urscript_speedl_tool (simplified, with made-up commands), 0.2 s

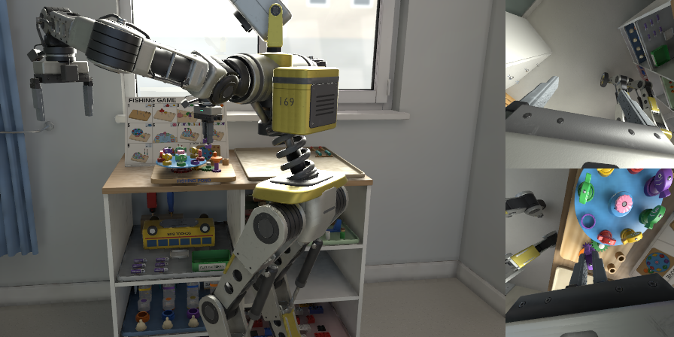R -159 295 1596, 1 100 0, -65 1 76, 11. L -444 137 1066, 0 100 0, 63 0 78, 110. Base. Camera 1197, 0 24 97, 100 -1 0

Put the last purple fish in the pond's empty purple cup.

right: speedl(in_tool([0.175, 0.031, 0.054, -0.03, 0.00, -0.75]), a=5)
right: rq_move(255)
left: speedl(in_tool([0.000, 0.000, 0.000, 0.00, 0.00, 0.00]), a=5)
left: rq_move(0)
set_base([0.000, 0.000, 0.00])
